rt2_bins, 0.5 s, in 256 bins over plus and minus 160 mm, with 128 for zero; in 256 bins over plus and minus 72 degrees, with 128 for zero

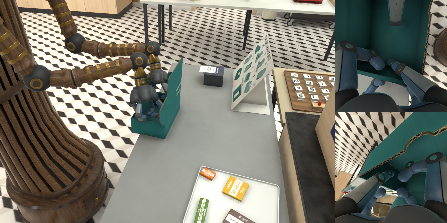R 663 -83 50, 23 -41 -88, 97 3 24, 14, tips 0 0 179, 34 0 132, 0 34 132, -34 0 132. L 676 119 21, 27 -44 -86, -76 -65 10, 13, tips 0 -2 178, 34 0 132, 0 -34 132, -34 0 132. Base. Camera 967 -992 841, -18 78 -60, 97 23 0

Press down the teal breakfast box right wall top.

0 127 118 122 119 129 128 236 128 128 128 128 128 128 128 128 128 128 128 128 129 132 128 128 128 128 230 128 132 130 128 128 128 128 128 128 128 128 128 128 128 128
